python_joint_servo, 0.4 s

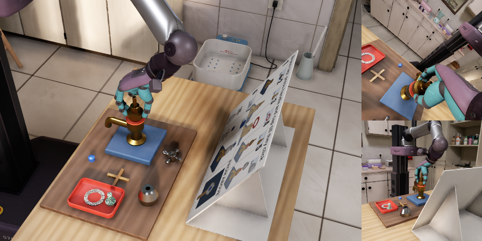R joints 4 83 -49 47 -148 -97 -36, 539 -243 134, 0 0 -100, -100 3 0, 34, tips 16 21 124, 23 70 126, 6 69 125, -10 43 56, -22 42 51. Torso joints 863. Camera 860 -1102 946, -17 72 -68, 97 25 2
arm.servo_j([0.066, 1.455, -0.854, 0.814, -2.577, -1.687, -0.621])
arm.gripper.move(0.034)
arm.move_thumb(0.016, 0.021, 0.124)
arm.move_index(0.023, 0.070, 0.126)
arm.move_middle(0.006, 0.069, 0.125)
arm.move_ring(-0.010, 0.043, 0.056)
arm.move_little(-0.022, 0.042, 0.051)
torso.move(0.863)

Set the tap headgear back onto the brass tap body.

arm.servo_j([0.083, 1.467, -0.849, 0.792, -2.556, -1.704, -0.579])
arm.gripper.move(0.019)
arm.move_thumb(0.019, 0.053, 0.114)
arm.move_index(0.022, 0.052, 0.121)
arm.move_middle(0.006, 0.055, 0.120)
arm.move_little(-0.022, 0.042, 0.050)
